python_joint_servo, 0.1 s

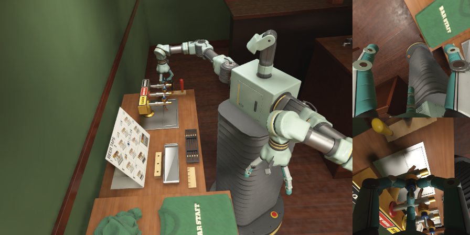R joints 96 107 -99 74 -123 104 14, 182 -752 218, 0 0 -100, -17 99 0, 25, tips 0 -21 132, 18 9 131, -18 9 132. L joints 128 70 -94 120 -118 143 -35, 334 357 451, 0 0 -100, 84 -54 0, 142, tips 0 82 147, 71 -41 147, -71 -41 147. Torso joints 421. Base. Camera 849 687 1204, -35 -68 -65, -86 51 -8
right.servo_j([1.677, 1.866, -1.729, 1.284, -2.154, 1.820, 0.248])
right.gripper.move(0.025)
right.move_thumb(0.000, -0.021, 0.132)
right.move_index(0.018, 0.009, 0.131)
right.move_middle(-0.018, 0.009, 0.132)
left.servo_j([2.238, 1.227, -1.649, 2.092, -2.059, 2.491, -0.604])
left.gripper.move(0.142)
left.move_thumb(0.000, 0.082, 0.147)
left.move_index(0.071, -0.041, 0.147)
left.move_middle(-0.071, -0.041, 0.147)
torso.move(0.421)
base.move(0.000, 0.000, 0.000)

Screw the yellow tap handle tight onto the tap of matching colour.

right.gripper.move(0.027)
right.move_thumb(0.000, -0.022, 0.133)
right.move_index(0.018, 0.010, 0.132)
right.move_middle(-0.020, 0.011, 0.133)
